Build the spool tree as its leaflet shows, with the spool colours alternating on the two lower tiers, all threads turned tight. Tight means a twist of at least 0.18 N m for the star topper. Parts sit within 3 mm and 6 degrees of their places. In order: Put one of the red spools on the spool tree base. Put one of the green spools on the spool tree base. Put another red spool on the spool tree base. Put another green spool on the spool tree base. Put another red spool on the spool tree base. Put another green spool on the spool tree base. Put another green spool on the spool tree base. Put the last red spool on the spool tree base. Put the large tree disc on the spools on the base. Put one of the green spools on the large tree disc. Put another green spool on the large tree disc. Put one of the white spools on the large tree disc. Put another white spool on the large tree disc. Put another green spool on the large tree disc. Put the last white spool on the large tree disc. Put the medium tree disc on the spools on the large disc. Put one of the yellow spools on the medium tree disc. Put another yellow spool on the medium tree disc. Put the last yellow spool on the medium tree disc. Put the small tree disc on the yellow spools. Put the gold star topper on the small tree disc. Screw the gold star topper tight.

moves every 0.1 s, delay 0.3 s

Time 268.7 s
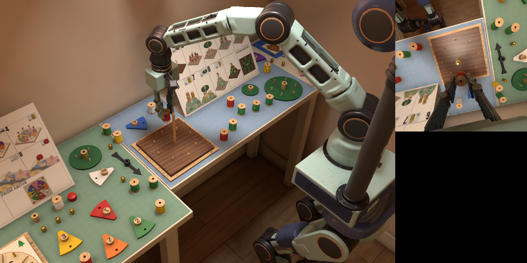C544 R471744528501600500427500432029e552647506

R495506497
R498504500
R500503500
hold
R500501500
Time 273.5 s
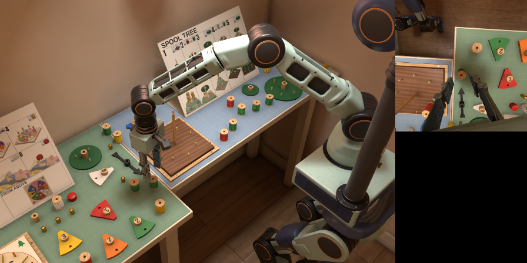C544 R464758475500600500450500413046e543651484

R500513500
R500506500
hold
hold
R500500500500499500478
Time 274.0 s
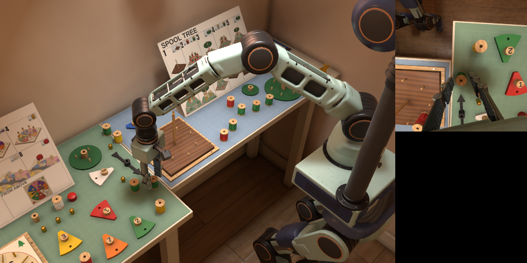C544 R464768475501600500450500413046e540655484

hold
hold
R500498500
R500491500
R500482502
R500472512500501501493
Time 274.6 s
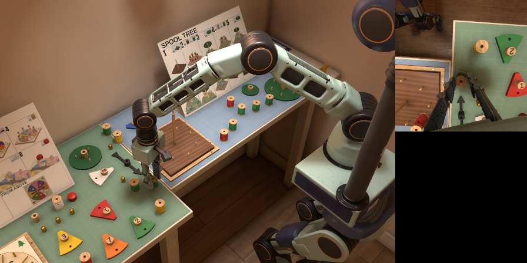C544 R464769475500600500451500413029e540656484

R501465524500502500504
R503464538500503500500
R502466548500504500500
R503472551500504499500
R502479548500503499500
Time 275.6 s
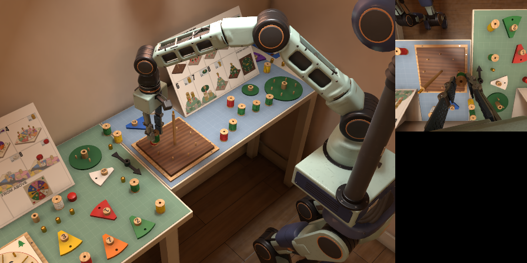C544 R466744505500600499445499417029e549647497

R500501499
hold
R500501500
hold
hold
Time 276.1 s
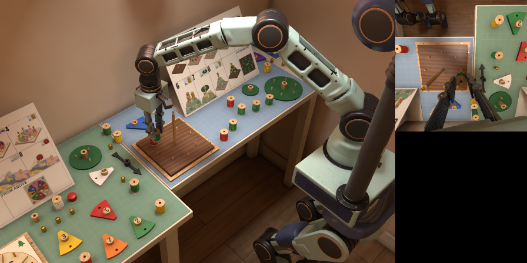C544 R466746507500600500445500417029e548647498

hold
R500507499500501500500
R501515499
R502525499
R502530499
R501526499
R501519500
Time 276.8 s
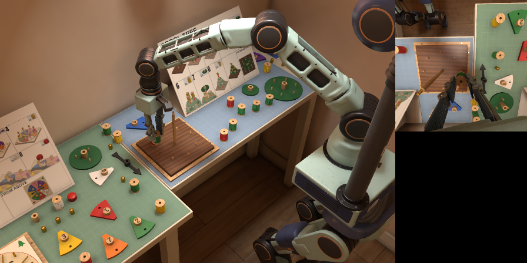C544 R466749507500600500444500417029e548648498

R500514500
R500511500
R500509500
R501507500
R500504500
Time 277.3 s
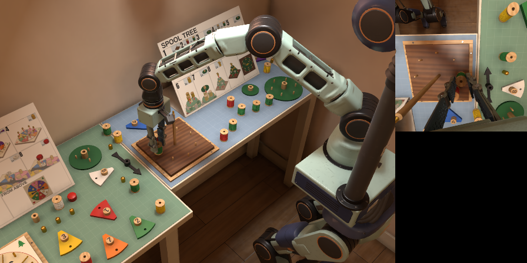C544 R467762507500600500444500417029e545653498

hold
hold
R500500500
hold
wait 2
R500501500500500500517
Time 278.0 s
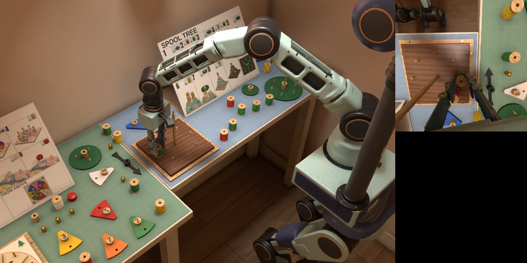C544 R467764507500600500444500417029e544654498

R500502500
hold
R500499500
R500491500
R499483501
R492478506
R486476514
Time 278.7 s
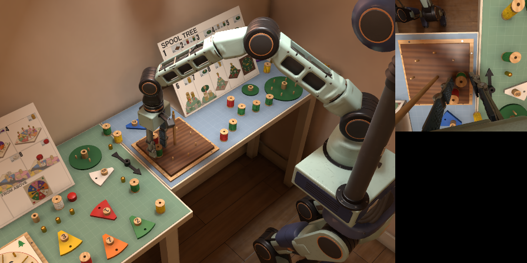C544 R467765507500600500444500417046e544654498

R490481528
R500487542500499499500
R517492550
R531495551500499500500
R541496548500499501500
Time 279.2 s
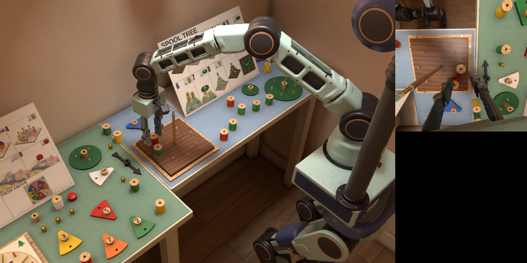C544 R463754513500600500444500417046e544654500

R545498545500499501500
R548500542500499500500
R551500540500498499500
R552501539
R552502537500499500500
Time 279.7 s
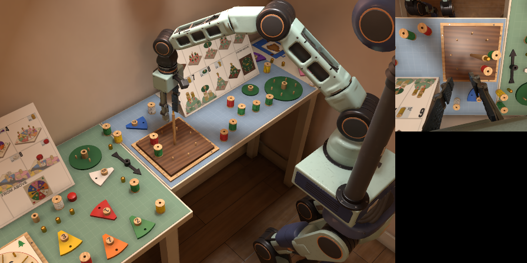C544 R479751540499600500446500416046e555647512

R553502536500499500500
R554502534500499499500
R553504533500499499500
R551506531
R543507525
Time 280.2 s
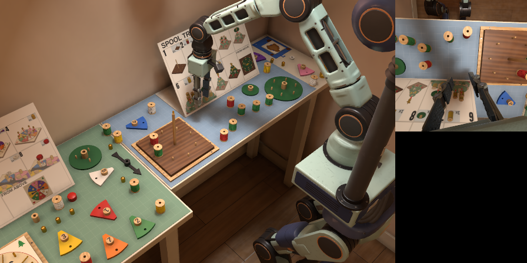C544 R508752561499600500448500415046e572638520

R530507516
R516507508
R506506503
R500504501
hold
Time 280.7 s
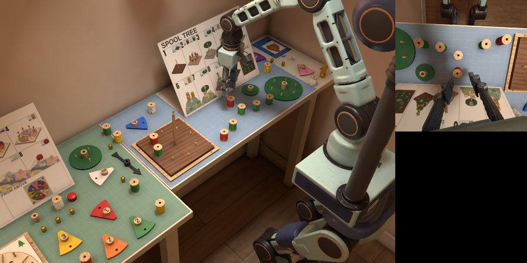C544 R532755576500600500449500414046e583635525

hold
hold
R500507500
R500514501500499500500
R500521501
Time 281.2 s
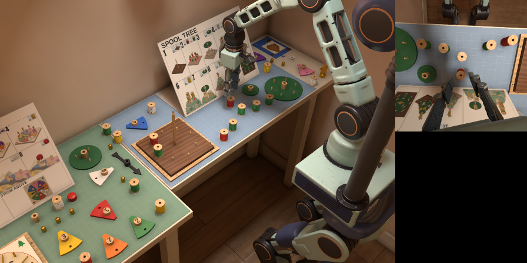C544 R533757577500600500449500414046e583636526

R500525501
R500521500
R500512500
R501505499
hold
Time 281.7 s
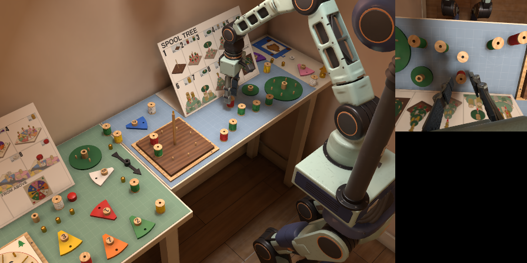C544 R533767577500600500450500414046e581640529

R500500500
hold
R500500500500500500478
hold
R500500501
hold
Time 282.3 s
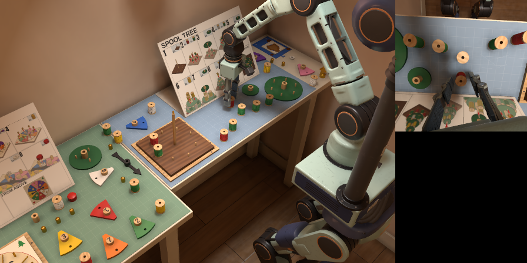C544 R533769577500600500450500414046e580641530

R500499500
R500493500
R499485499500500500493
R493478495500500500504
R485474489
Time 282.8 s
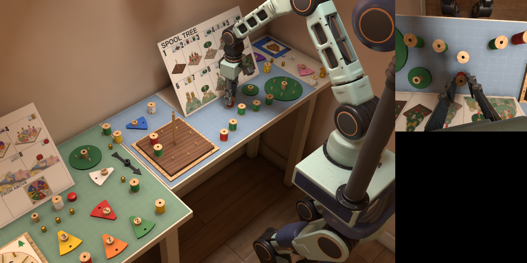C544 R533768577500600500450500414029e580641530

R473473481500499500500
R462474473500498500500
R457478468499497499500
R455481467499497500500
R455484467500497500500
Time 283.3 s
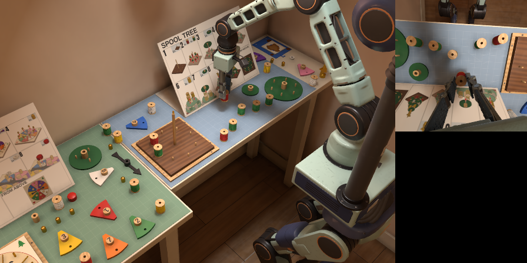C544 R525755571500600500450500413029e580636524

R455485467500497500500e483505490
R454487466500497500500
R455489467500497501500
R458493469500497501500
R464497473
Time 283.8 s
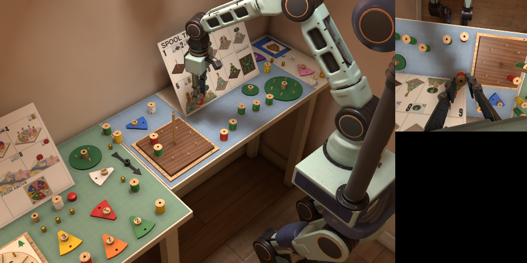C544 R500746552501600500455500411029e571637517

R475503482
R487507490
R496507497
R499504500
R500502500
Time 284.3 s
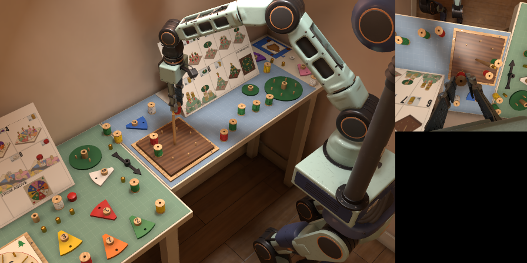C544 R482744538501600500458500409029e559643512

R500502500
hold
hold
hold
R501507500
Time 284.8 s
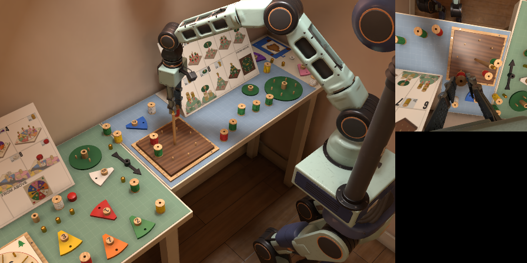C544 R481746538500600500458500409029e558644512

R501515499
R501524499
R500529500
R500526501
R500519500
R501513500
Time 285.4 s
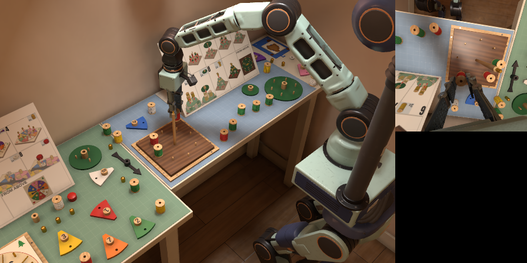C544 R481752538500600500458500409029e557646513

R501511500
R500509500
R500507500
R500503500
R500501500
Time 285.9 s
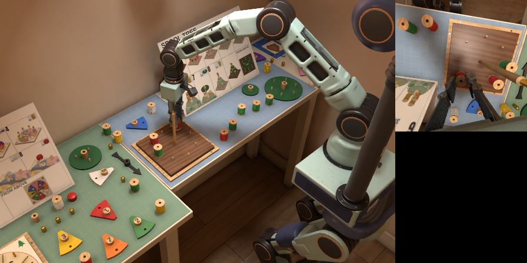C544 R482762538500600500458500409029e554650514

hold
hold
R500500500500499500517
hold
hold
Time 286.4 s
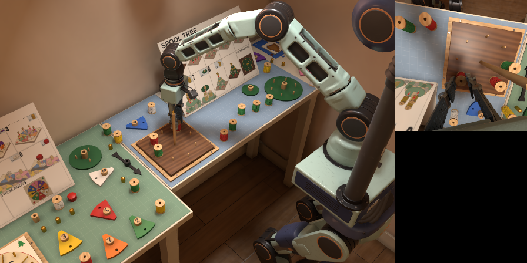C544 R482764538500600500458500409029e554650514

R500499500
R500491500
R501483501
R510478504
R522479509
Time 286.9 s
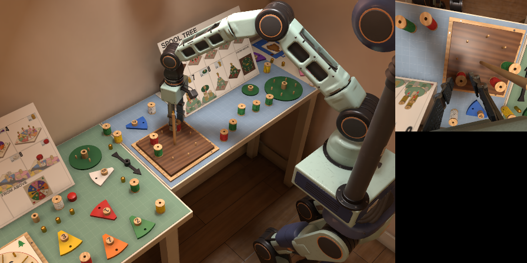C544 R482764538500600500459500409046e554650514

R538482517500499500500
R552487522
R559491525499498499500
R560494524499497499500
R560497525500497500500
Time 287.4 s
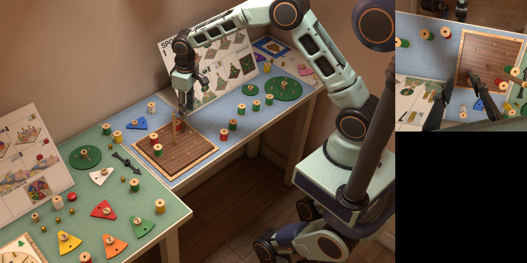C544 R494753543500600500460500408046e563641514

R561498525500497500500
R561499526499497499500
R560501525499497499500
R559503525500498499500
R556506523500498499500
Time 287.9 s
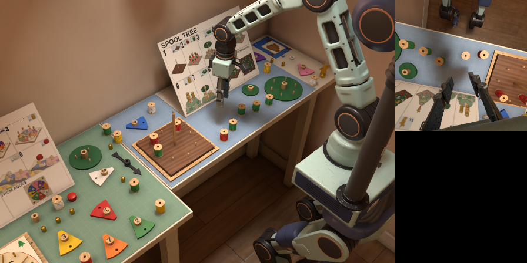C544 R527751557499600500465500406046e583630516

R544509519
R532511513
R517510507
R506507503
hold
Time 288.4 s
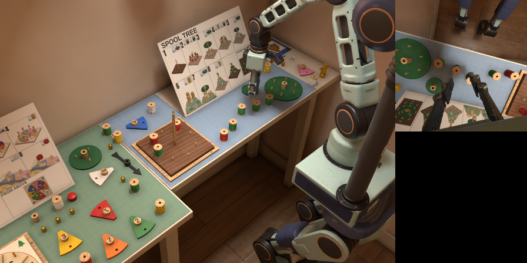C544 R555754570499600499468499405046e596626518

R499501500
hold
hold
R500507499
R500515499
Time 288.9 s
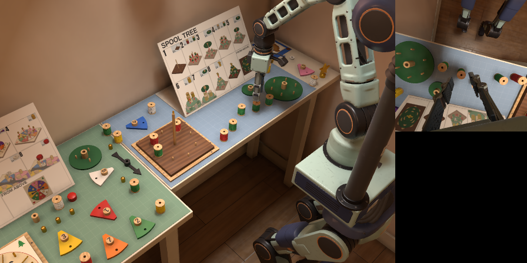C544 R558757571500600500468500405046e597627520

R500523499
R500525499
R500520499
R501512500
R500505500
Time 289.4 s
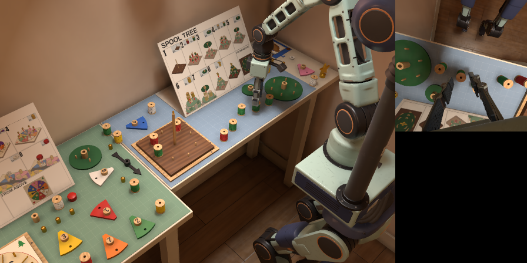C544 R558764570500600499468499405046e595629523

R500502500
hold
hold
R500499500501499500478
hold
R500499501500500500500
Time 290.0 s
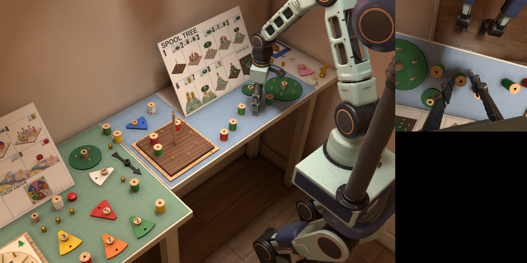C544 R558769570500600500468500405046e594632527

R500498501
R500491500
R498482499
R491469496500498500493
R480459493500495500504
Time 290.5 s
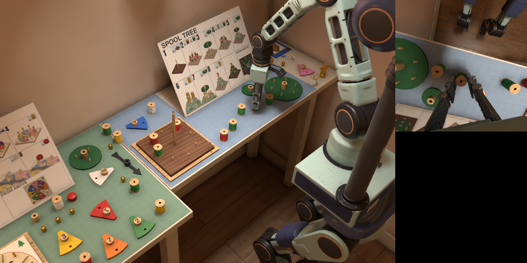C544 R558769571500600500469500405029e594632526

R466461486500492500500
R455470481499490500500
R448478479499488500500
R445483478500486500500
R445489478500484500500
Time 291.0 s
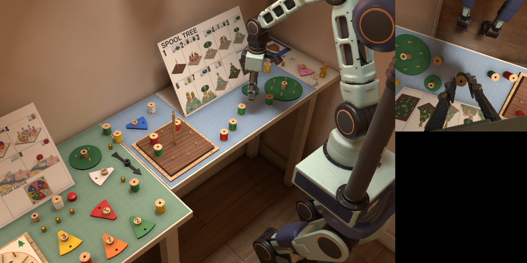C544 R550752567500600501475501403029e595626517

R445492478500484500500e479511506
R444494477500484501500
R445495478500484501500
R444496477500485501500
R443498477500485501500
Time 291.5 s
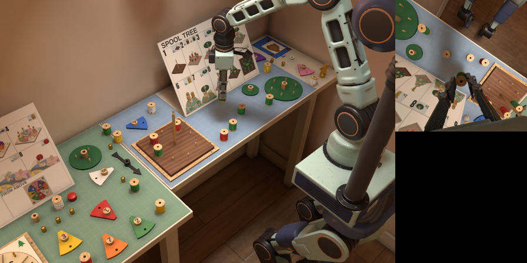C544 R520743555501600500502500400029e585629516

R442500476500486501500
R443502477500488501500
R446504478500490501500
R452506481500492501500
R467509486
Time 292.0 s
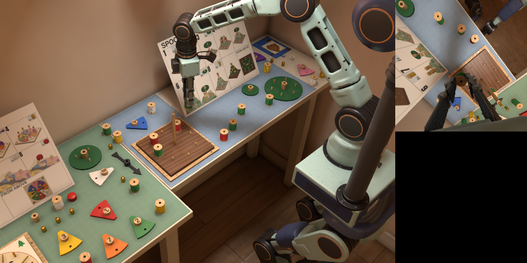C544 R490741542501600500530500405029e567640517

R481510492
R492507497
R498505500
R500503500
hold
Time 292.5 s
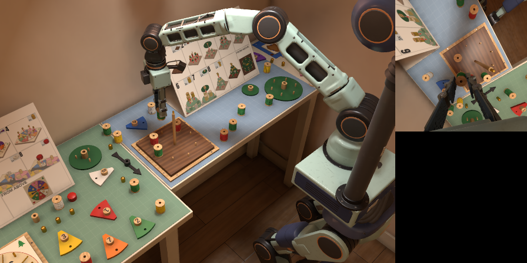C544 R468745533501600500540500409029e551654515

R500501500
hold
hold
hold
R501506501
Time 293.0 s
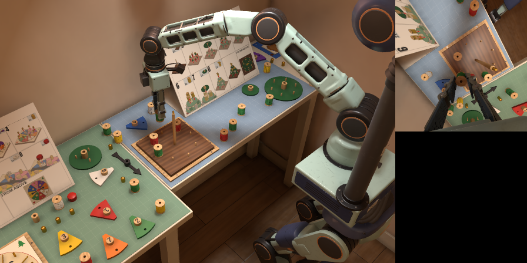C544 R468746533500600500540500409029e551655515

R501513502
R502524502
R502530501
R502527500
R501518500
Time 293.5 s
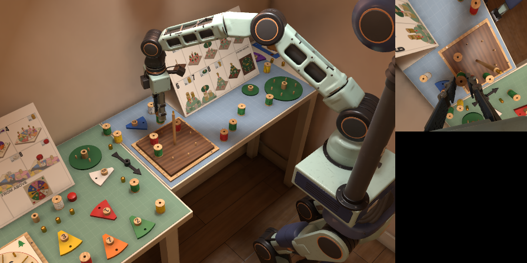C544 R468750533500600500540500409029e550655515

R501513500
R500511500
R500509500
R500507500
R500504500
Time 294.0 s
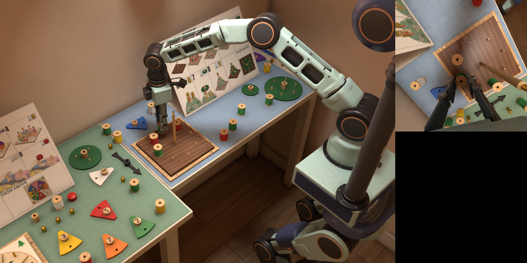C544 R469762533500600500540500409029e549659517

hold
hold
R500501500500499500517
hold
hold
R500499500
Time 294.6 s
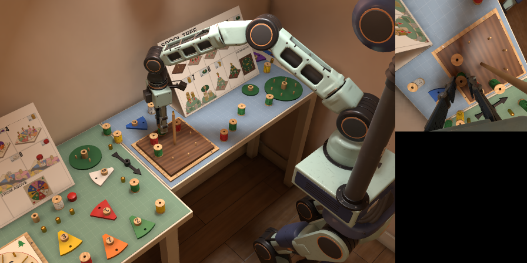C544 R468764533500600500540500409029e548661517

R500492500
R501485501
R507479503500501500500
R516477506500502500500
R532479510500504500500
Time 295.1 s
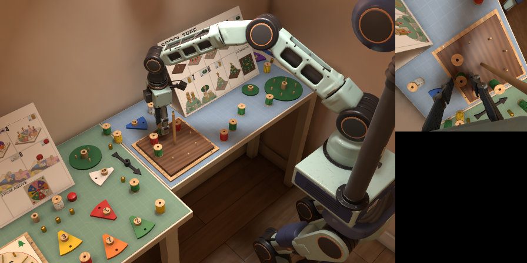C544 R468763533500600500541500409046e548660517

R547484511500506499500
R556490509500508499500
R558494504500509500500
R558497498499509499500
R558499493499509499500
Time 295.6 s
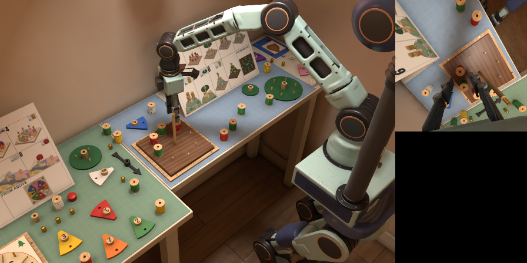C544 R482753537500600501536501407046e559647518

R555503488500507499500
R552506484500506499500
R538509485499504499500
R524511489499502499500
R511510494
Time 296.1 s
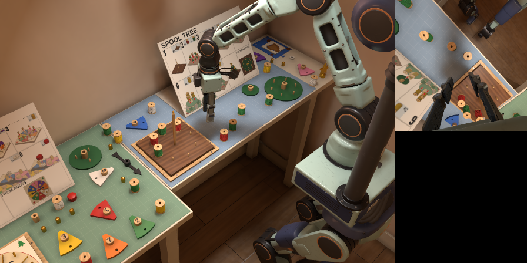C544 R513752536499600501521501402046e580629512

R503506498
R500503499
R500502500
hold
hold
